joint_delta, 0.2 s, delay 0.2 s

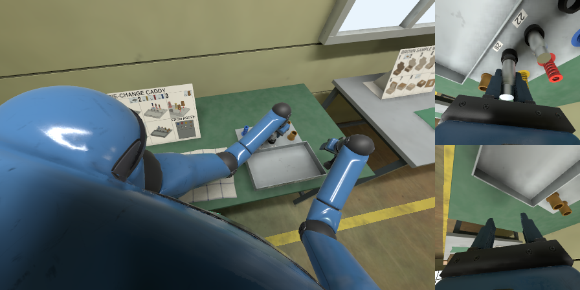R joints -3 26 93 -1 -89 2, 681 -192 136, 50 0 -86, 0 100 0, 56. L joints -15 34 74 0 -88 0, 682 55 85, 32 -9 -94, 26 97 0, 28. Torso joints 668. Base. Camera 89 39 760, 44 30 -84, 55 -83 0

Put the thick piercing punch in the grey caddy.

R500500501500500500500 L501495487500519499472 B500500500
